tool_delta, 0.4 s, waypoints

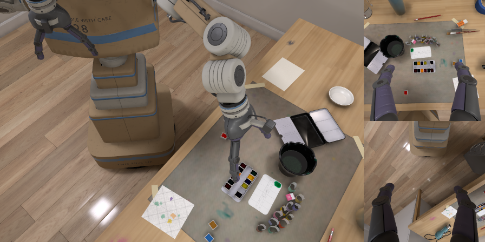R -316 527 543, 0 100 0, 100 0 10, 126, tips 0 -74 146, 0 74 147. L 174 598 270, 39 87 -32, -63 0 -77, 126, tips 0 75 146, 0 -74 147. Camera 802, 0 85 52, 100 0 0

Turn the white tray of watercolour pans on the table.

R500501601500501500500 L449500587500499500500
